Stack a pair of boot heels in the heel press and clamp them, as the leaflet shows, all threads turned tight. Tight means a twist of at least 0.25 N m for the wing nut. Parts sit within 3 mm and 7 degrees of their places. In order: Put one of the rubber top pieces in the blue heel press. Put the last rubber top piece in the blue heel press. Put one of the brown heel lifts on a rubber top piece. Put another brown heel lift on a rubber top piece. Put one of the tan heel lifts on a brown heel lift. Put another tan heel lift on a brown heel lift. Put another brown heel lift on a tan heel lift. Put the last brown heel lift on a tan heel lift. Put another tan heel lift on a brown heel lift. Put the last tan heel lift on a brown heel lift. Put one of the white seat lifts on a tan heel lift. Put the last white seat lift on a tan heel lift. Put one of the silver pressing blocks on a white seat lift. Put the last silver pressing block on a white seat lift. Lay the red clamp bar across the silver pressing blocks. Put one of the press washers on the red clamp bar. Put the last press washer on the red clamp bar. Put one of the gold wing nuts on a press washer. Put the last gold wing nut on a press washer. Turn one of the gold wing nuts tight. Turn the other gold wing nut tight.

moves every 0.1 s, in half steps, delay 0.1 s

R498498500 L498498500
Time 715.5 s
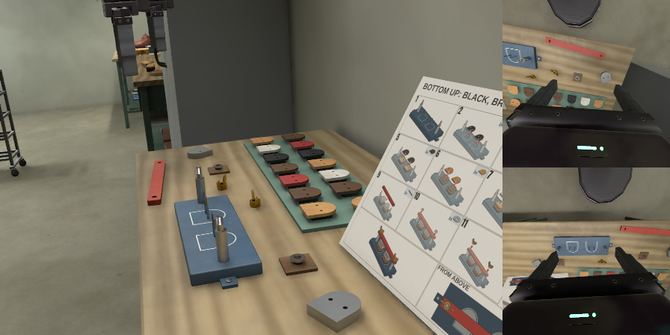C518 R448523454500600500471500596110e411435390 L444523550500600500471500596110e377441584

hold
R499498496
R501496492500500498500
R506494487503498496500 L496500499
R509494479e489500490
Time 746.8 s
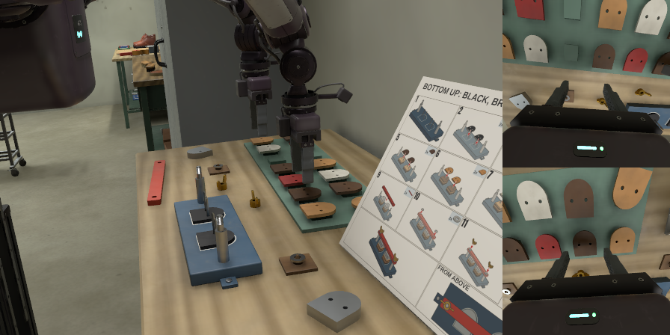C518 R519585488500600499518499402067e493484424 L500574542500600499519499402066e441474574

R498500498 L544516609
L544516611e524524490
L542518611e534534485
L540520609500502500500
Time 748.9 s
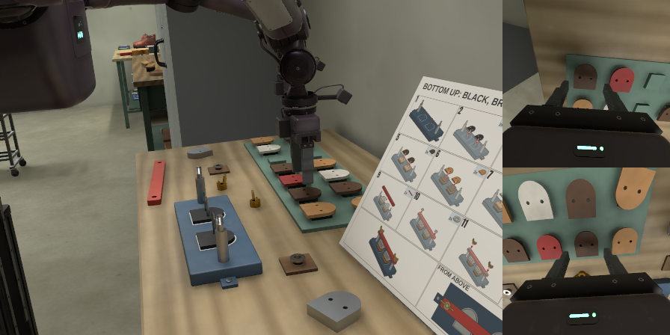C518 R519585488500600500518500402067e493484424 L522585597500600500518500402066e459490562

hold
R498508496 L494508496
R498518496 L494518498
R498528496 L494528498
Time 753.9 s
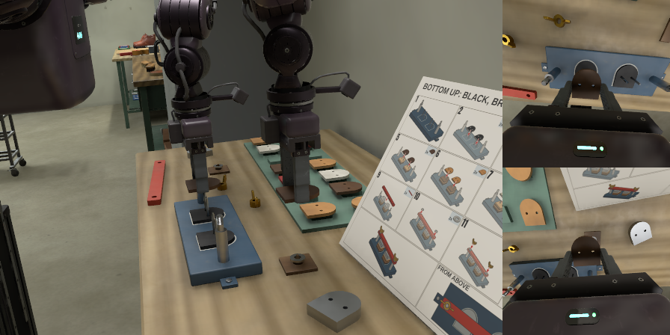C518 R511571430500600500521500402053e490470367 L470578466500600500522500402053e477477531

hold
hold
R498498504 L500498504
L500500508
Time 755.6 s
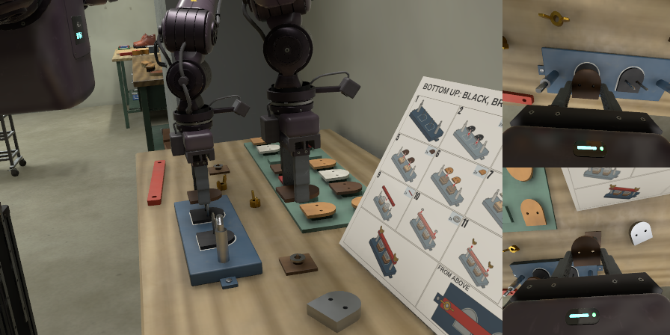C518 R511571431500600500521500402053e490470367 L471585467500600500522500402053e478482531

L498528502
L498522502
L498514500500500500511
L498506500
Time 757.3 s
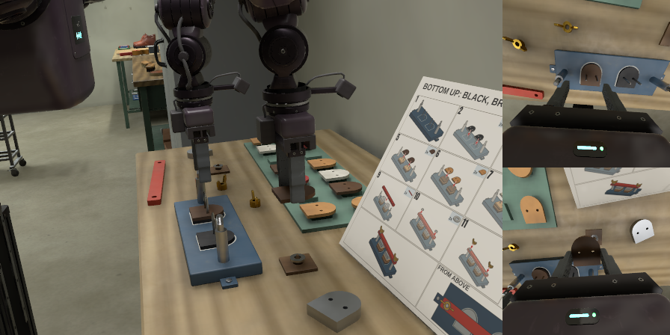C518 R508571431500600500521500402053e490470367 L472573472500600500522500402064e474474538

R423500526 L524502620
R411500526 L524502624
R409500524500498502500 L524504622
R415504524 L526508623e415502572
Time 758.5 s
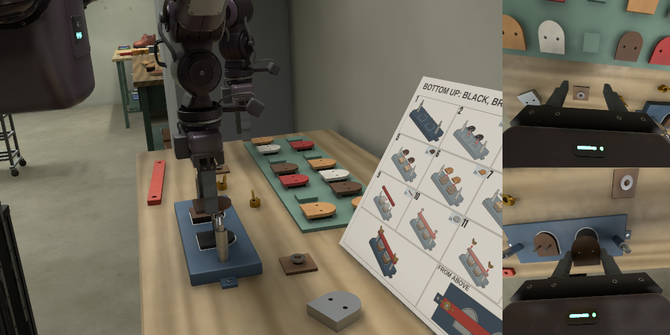C518 R476578442500600500522500402053e495474379 L490579552500600499519499402067e428478580

L528514621
L526514617
L524512604
L518512586e534516489
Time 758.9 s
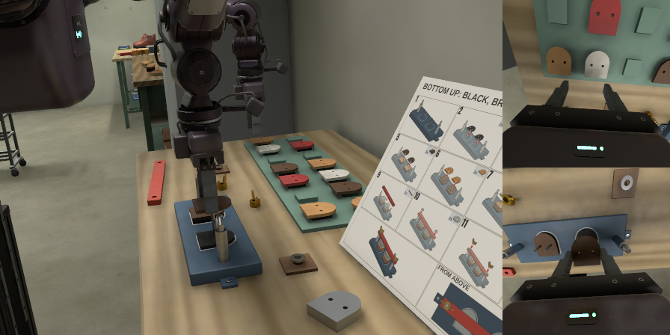C518 R476578442500600500522500402053e495474380 L496583580500600500518500402067e429482580

L511508554e524516492
L506502524
L502498506
hold
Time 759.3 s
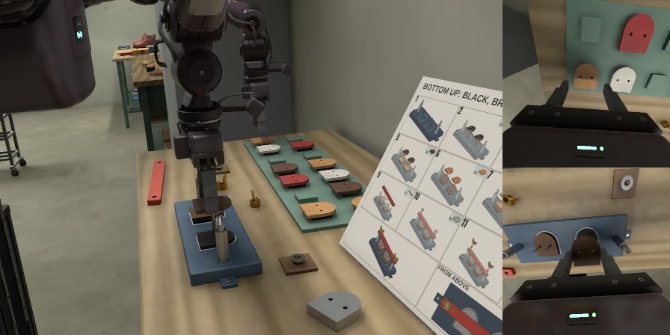C518 R476578442500600500522500402053e495474379 L499585594500600500518500402067e433484579

hold
hold
hold
L498496498500502500500
R498500496
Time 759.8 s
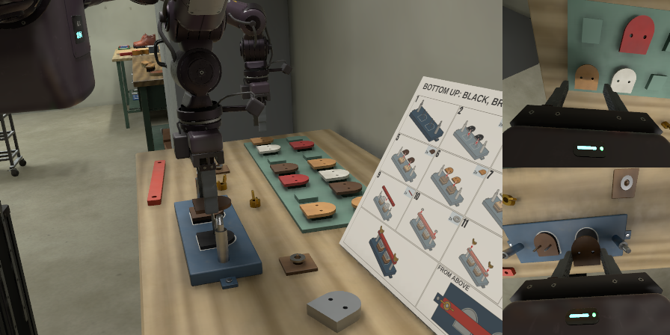C518 R476578442500600500522500402053e495474379 L500585594500600500518500402067e433484579

R498500494
hold
hold
hold
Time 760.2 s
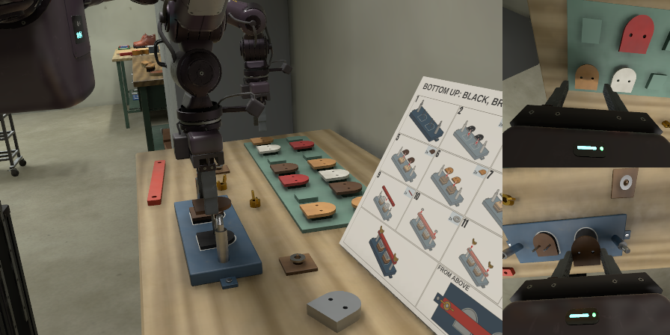C518 R476578441500600500522500402053e495474379 L500585594500600500517500402067e433484579

R498506498 L498506498
R500512498 L496512498
R500516496 L496514496
R498516496 L498516496
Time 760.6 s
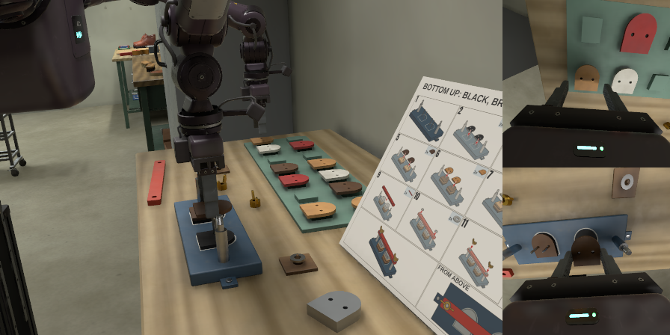C518 R476580441500600500522500402053e495475379 L499587594500600500517500402067e433485579

R498514498 L498520496
R498514498 L498520498
R498520498 L496518498
R498528498 L498514498
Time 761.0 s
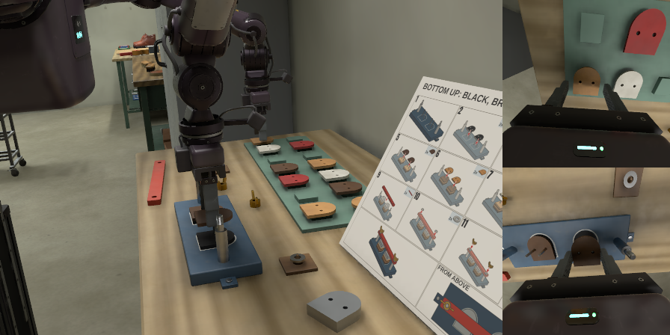C518 R476584441500600500522500402053e496477380 L499592594500600500517500402067e435486578

R498530498 L498510498
R498528498500500500511 L498506498500500500460
R498522498 L498502498500500500460
R498514498 L498502498500500500460
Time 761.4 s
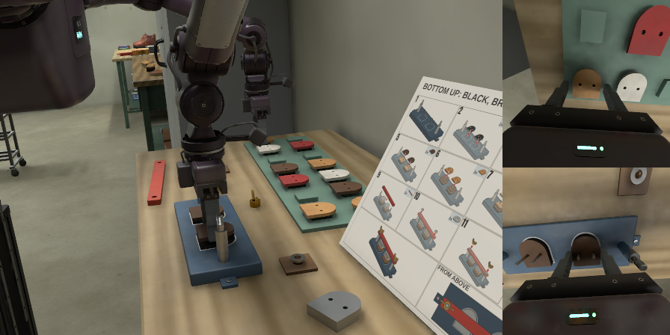C518 R476590441499600499522500402053e497482381 L499594594500600500518500402067e436488578

R498506498
hold
hold
L498496496500500500460
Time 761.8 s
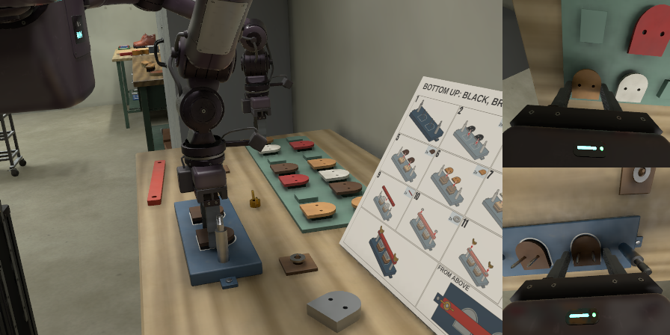C518 R476592441499600499522500402064e497483382 L499595594500600500518500402053e436488578

L498496496500500500490
L498498498500500498490
L498498498502500498490
hold
hold
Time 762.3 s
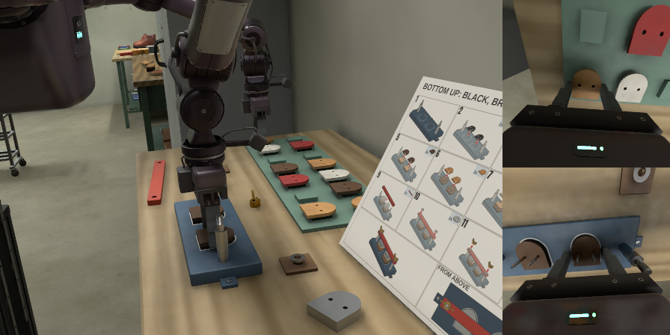C518 R476592441499600500522500402064e497483382 L499595594501600500518500402053e435488578

hold
hold
L498496496
hold
L498496496
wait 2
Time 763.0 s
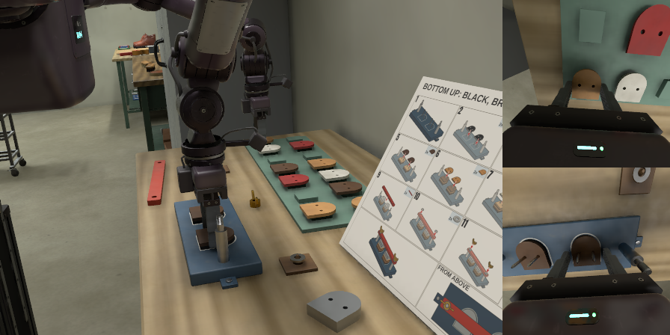C518 R476592441499600500522500402064e497483382 L499595593501600500518500402053e435488578

hold
R498484498 L498482496
R500466498 L496462490
R504446500500506498500 L491432466
R510436502500518498503e494460488 L483410438498498502500
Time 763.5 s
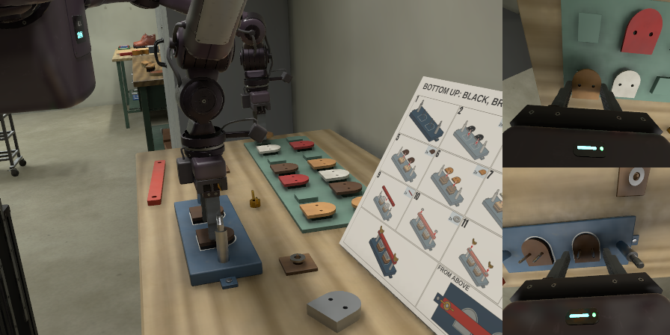C518 R477587441500600500521500402064e496481381 L499589592501600501518500402053e434486579

R526456509500542500500e496474494 L476412409
R546484517500568500500e500498504 L472434385
R564498523500586500500e504514510 L471466373e490492502
R571500527500596500500e506518516 L471488371500498502500
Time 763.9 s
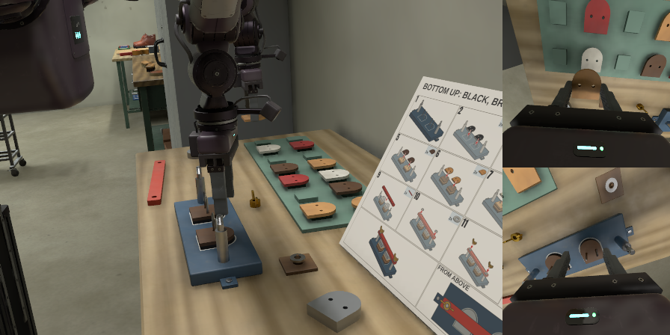C518 R484579444500600500482500402066e495476379 L494573571501600500518500402053e425482581

R571502529500600500500e508520518 L471498369
R569502529500600500500e508522524 L469500369
R569504527500600498500e507524526 L467498367
R569506527500602498500e507522528 L467498369498498500500
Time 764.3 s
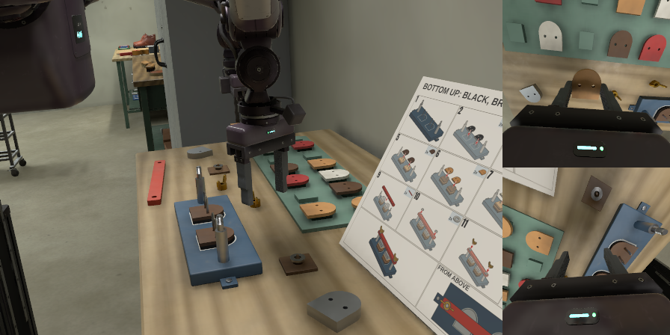C518 R501580451499600499418499443067e497480383 L488572542500600501519501402053e428480580

R571506527502602498500e505506540 L469500369
R571506527500600498500e505508546 L471500369
R573506529500600500500e505518548 L471498369e591484446
R571508529502602500500e503514552 L469498371500498500500e597480428
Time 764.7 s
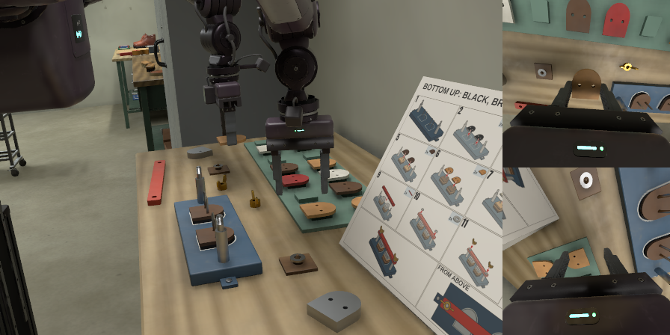C518 R517581458500600499402500518067e498483391 L482572513500600500520500402053e443478574

R571508527500602498500e501518556 L469498371e598490414
R569506527500600498500e497518564 L469498371e592496402
R569506527500600498500e493520572 L469500373e582482392
R569504527500598498500e486528582 L472500381498498500500e566486389
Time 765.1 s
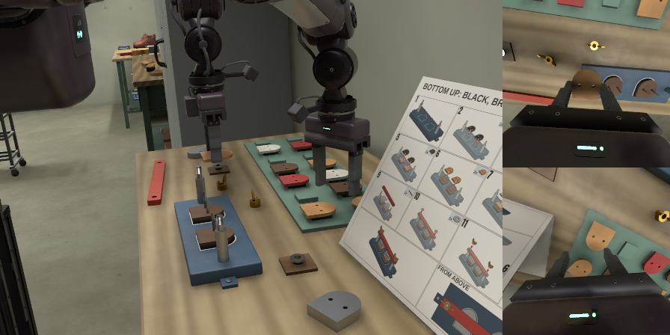C518 R534583465499600500443500582067e498487404 L475572485500600500521500402053e464475555

R560506523500588498500 L478508408e548506413
R550506521500576498500 L483520434e531518437
R534504515500550498500 L491524466
R516500508500526498500e479514552 L494524490
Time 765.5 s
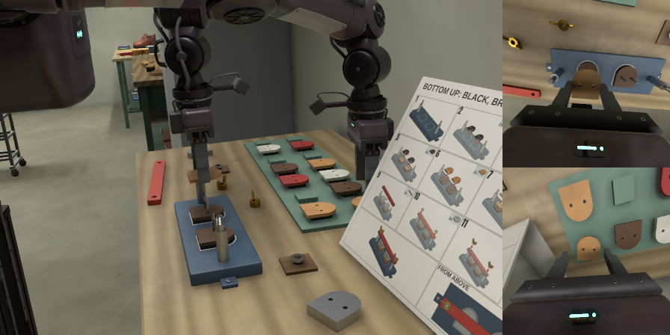C518 R547585470499600500503500600067e494493422 L471575467500600500522500402053e476475534

R504496500500510498500 L498514498
R498496498
hold
hold
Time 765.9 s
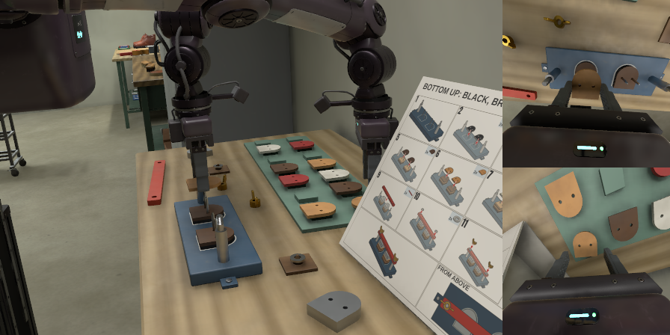C518 R549585471500600500510500599067e492494427 L471578466500600500522500402053e477478532

hold
hold
hold
R492496494 L498500502
hold
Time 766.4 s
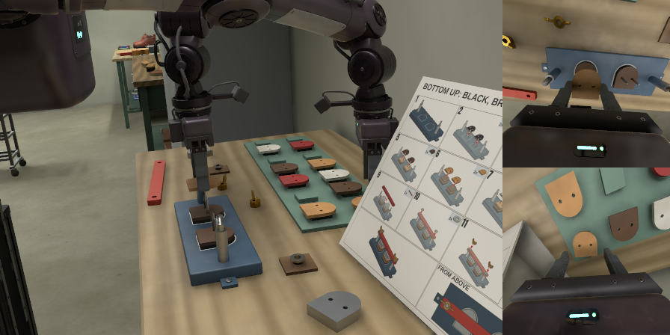C518 R549585471500600500510500599067e492494427 L471578466500600500522500402053e477477532

R492498496
hold
hold
R494504496 L498506498
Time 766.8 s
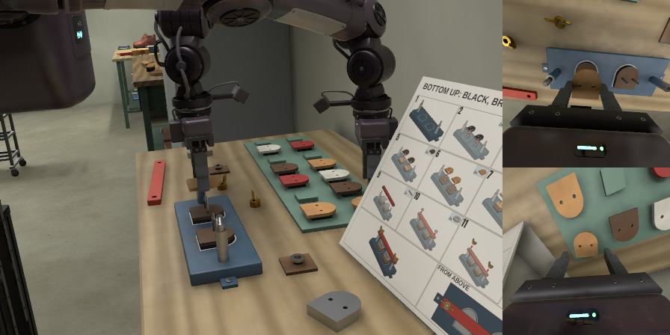C518 R549585471500600500510500599067e492494426 L471578467500600500522500402053e477478532

R494512496 L498514498
R494516496 L498516498
R494516496 L498516500
R494518496 L498514500
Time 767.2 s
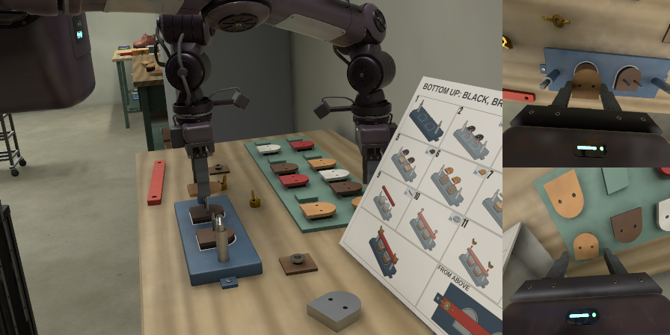C518 R549588470500600500510500599067e492496427 L471581466500600500522500402053e477479532

R494520498 L498514500
R494518498 L498518498
R492514496 L498524498
R494508494 L498526500
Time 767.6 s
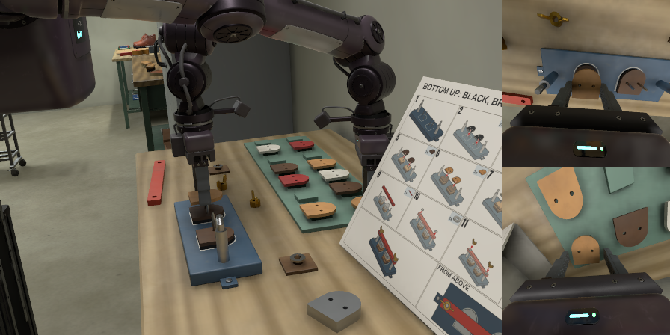C518 R549593471500600500510500600067e490499430 L471585466500600500522500402053e478482531

R494506496500502500460 L498524500500500500511
R492504498500502500460 L498518498
R492502496500500500460 L498512498
hold
